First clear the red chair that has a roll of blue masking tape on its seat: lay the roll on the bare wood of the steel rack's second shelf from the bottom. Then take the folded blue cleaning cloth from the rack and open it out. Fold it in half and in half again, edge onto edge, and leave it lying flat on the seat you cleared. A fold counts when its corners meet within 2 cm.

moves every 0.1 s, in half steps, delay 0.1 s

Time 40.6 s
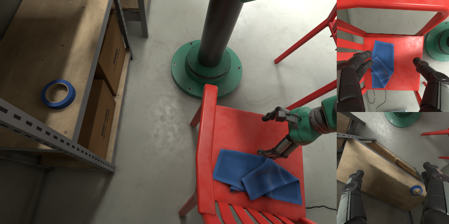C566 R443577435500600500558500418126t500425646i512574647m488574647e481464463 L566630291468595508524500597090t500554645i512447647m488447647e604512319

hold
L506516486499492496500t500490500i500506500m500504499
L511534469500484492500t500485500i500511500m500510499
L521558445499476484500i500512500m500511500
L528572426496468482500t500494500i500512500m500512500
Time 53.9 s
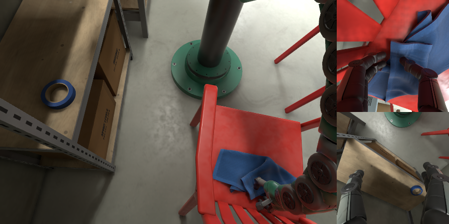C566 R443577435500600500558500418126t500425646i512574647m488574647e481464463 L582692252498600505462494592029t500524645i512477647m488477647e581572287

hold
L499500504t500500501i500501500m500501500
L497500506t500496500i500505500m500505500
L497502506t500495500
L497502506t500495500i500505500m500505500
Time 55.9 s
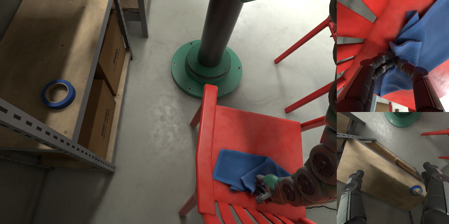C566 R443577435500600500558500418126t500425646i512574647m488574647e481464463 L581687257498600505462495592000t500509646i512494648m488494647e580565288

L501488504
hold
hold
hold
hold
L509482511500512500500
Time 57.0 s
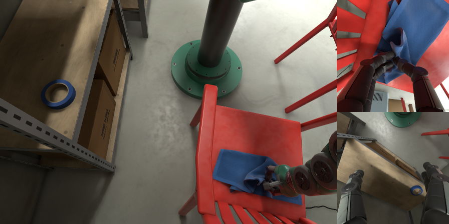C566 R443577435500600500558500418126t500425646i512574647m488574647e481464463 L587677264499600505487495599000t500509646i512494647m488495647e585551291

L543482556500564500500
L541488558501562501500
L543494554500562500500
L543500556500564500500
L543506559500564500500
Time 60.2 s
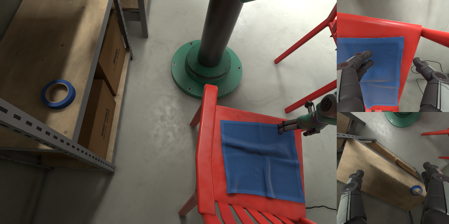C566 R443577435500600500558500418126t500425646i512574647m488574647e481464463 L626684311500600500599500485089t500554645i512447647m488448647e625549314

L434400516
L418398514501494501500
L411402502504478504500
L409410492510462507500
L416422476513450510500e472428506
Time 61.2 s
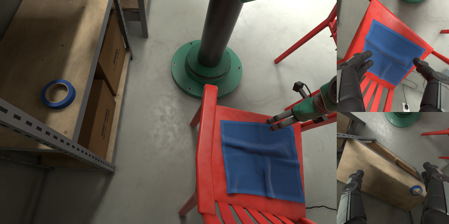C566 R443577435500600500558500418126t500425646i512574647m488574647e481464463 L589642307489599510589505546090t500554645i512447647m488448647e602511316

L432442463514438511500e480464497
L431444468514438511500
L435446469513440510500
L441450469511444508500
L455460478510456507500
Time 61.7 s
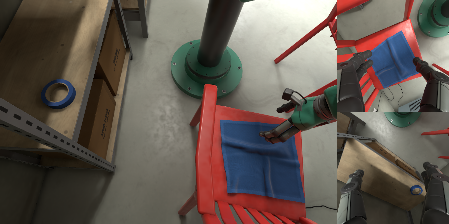C566 R443577435500600500558500418126t500425646i512574647m488574647e481464463 L573629299476596512556503583090t500554645i512447647m488448647e597504315

L469474486509472506500
L483486494504484504500
L492494497
hold
L499500499500498500500
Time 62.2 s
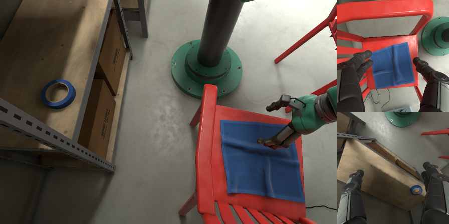C566 R443577435500600500558500418126t500425646i512574647m488574647e481464463 L566622296470595511534500594090t500554645i512447647m488448647e594500316

hold
hold
hold
L503524503499498496500t500491500i500505500m500505500
L503554506497494492500i500510500m500511500
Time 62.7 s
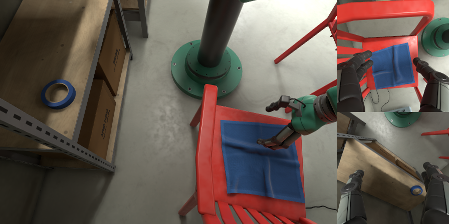C566 R443577435500600500558500418126t500425646i512574647m488574647e481464463 L565622296470595511533500594090t500554645i512447647m488448647e594500316

L500590511497488486500t500494500i500511500m500511500
L500614511494484480500t500493500i500504500m500505500
L500630514494484477500i500505500m500504500
L501638516493482476500t500502501i500502500
L503640517491482475500t500493500i500512499m500511499
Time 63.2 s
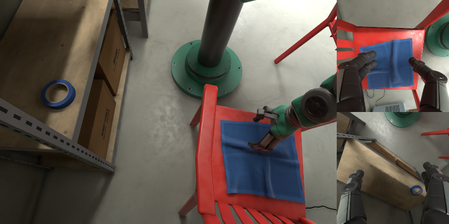C566 R443577435500600500558500418126t500425646i512574647m488574647e481464463 L566646298481598506524499597069t500543645i512457647m488458647e586516309

L503638517491482475500t500499500i500501500m500501500
L501628513491486480500t500488498i500506499m500506499
L499616510493490484500t500501500i500497500m500496500
L500596506m500497500
L500580500
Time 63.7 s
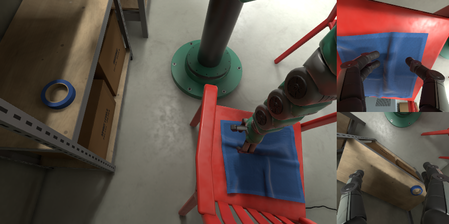C566 R443577435500600500558500418126t500425646i512574647m488574647e481464463 L567682302499600500510500600058t500538645i512463646m488463646e568551303

L500560500499498499500
L500542500
L500522500
hold
hold
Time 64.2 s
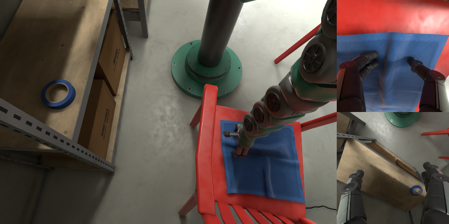C566 R443577435500600500558500418126t500425646i512574647m488574647e481464463 L567693301500600499509501600063t500541646i512461646m488460646e567560302

hold
L496502507500504500500t500506499i500493500m500494500
L490502513500508500500t500513499i500486500m500486500
L487502516500510500500t500518499i500482499m500482499
L489502514500510500500t500516499i500484499m500484499
L489502514500510500500t500511499i500488499m500488499
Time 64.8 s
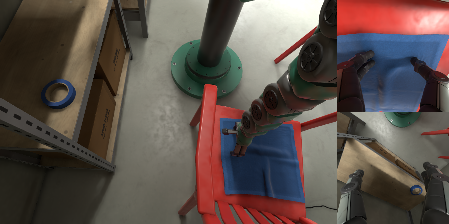C566 R443577435500600500558500418126t500425646i512574647m488574647e481464463 L565693303500600499514501599090t500554645i512447646m488447646e566560302

L489502514500512500500
L487500513500512500500i500497500m500497500
L487500513500510500500t500495501
L489500511500510500500t500485501i500508501m500508501
L490500513500508500500t500476501i500516502m500516502
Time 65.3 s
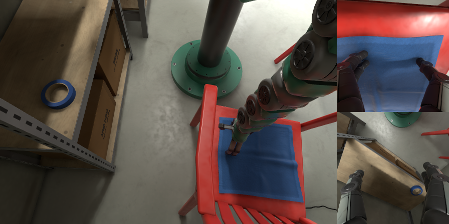C566 R443577435500600500558500418126t500425646i512574647m488574647e481464463 L563693307500600499522501597105t500560644i512438646m488439646e563561303

L493492507500506500500t500470498i500523501m500523501
L499478501t500477498i500519501m500518501
L507450499t500488498i500511500m500511500
L516420496t500522501i500490499m500490499
L531394491501500501500t500527502i500485499m500485499
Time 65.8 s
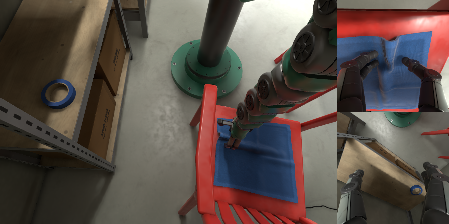C566 R443577435500600500558500418126t500425646i512574647m488574647e481464463 L562686308500600498527502596049t500528644i512462647m488461648e563551305

L541380487503500503500
L534368477504500510500
L520366472507502516500
L504368470510504521500
L494366466511504525500
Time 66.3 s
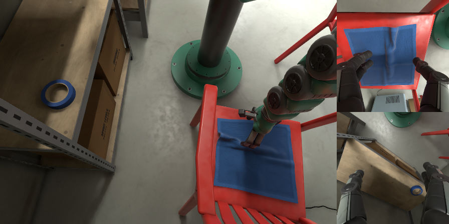C566 R443577435500600500558500418126t500425646i512574647m488574647e481464463 L569655303492600501528501596090t500554646i512447647m488447647e580520310

L487370465511504528500e574404525
L489380466511504528500e564420524
L491406472509502523500
L494436483507502516500
L496466490504500510500
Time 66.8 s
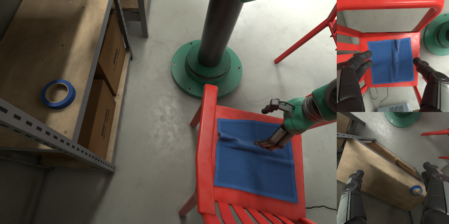C566 R443577435500600500558500418126t500425646i512574647m488574647e481464463 L566627296473596508530500595090t500554646i512447647m488447647e592503315

L499484493
L499494499
hold
hold
hold
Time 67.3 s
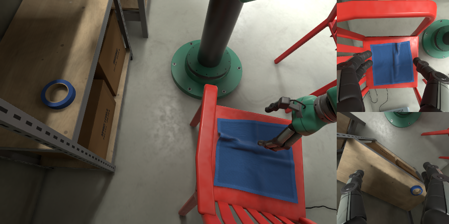C566 R443577435500600500558500418126t500425646i512574647m488574647e481464463 L565623295469595510530500595090t500554646i512447647m488447647e595500316

L501518516503500497500
L502540533506500491500
L503570554507498484500
L503590568508498480500
L503602579510496476500
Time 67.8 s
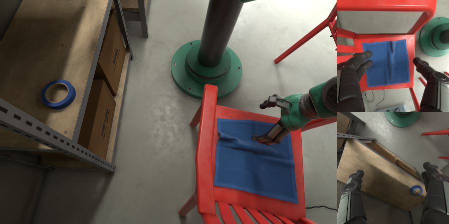C566 R443577435500600500558500418126t500425646i512574647m488574647e481464463 L566635305478597514529493596090t500554646i512447647m488447647e589508313

L502606583511496475500
L503606585513496473500
L503608585511498475500
L502606583511498475500
L503606576511496477500
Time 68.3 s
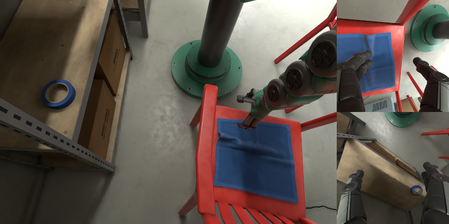C566 R443577435500600500558500418126t500425646i512574647m488574647e481464463 L567663327498597524523477595090t500554646i512447647m488447647e568532308

L502598552507498484500
L502592530503500492500
L500576511
L499562504
L499548499
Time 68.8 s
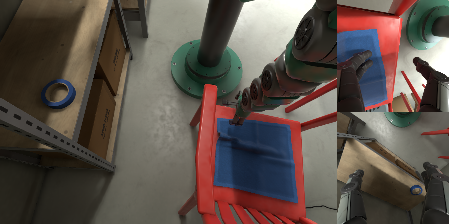C566 R443577435500600500558500418126t500425646i512574647m488574647e481464463 L568685334506596528520471594090t500554646i512447647m488447647e560555306

L500538500
L504520507
L506506520499502499500
L510502532500506500500
L511502540500508500500
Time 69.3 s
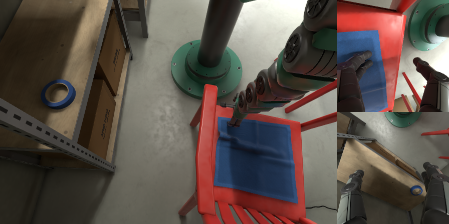C566 R443577435500600500558500418126t500425646i512574647m488574647e481464463 L569690337506596527520472594091t500554646i512447646m488446646e560560306

L511500537
L509498528501504499500
L506478517
L504454507m500501501
L514422497m500501500
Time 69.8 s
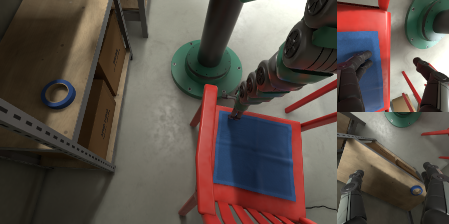C566 R443577435500600500558500418126t500425646i512574647m488574647e481464463 L571687344507596527524472593091t500554646i512446646m488446646e561560308

L527398490501500501500
L534384477500500503500
L530384462499500507500
L511394435496498513500
L493404414493498518500
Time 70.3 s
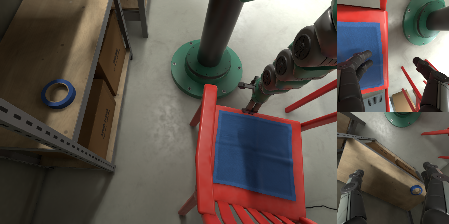C566 R443577435500600500558500418126t500425646i512574647m488574647e481464463 L577660338504597525525475593090t500554646i512447646m488447647e570534312

L480412401490498521500
L474414398489498525500
L473418402489498525500
L474418398489498525500e555440510
L476418400490498524500
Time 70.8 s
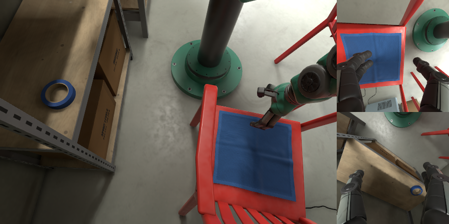C566 R443577435500600500558500418126t500425646i512574647m488574647e481464463 L571638314485598516527489596090t500554646i512447646m488447647e586510315

L477424410490498524500
L481442428490498518500
L486464455494500514500
L493480473
L497490486
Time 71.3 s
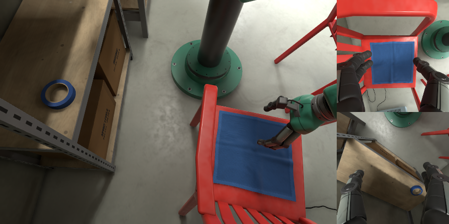C566 R443577435500600500558500418126t500425646i512574647m488574647e481464463 L565623295470595509528499596091t500554646i512447646m488447647e594501316

L499496496499498501500
hold
L500500500
hold
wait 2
L496520487500500497500t500495500i500506500m500506500
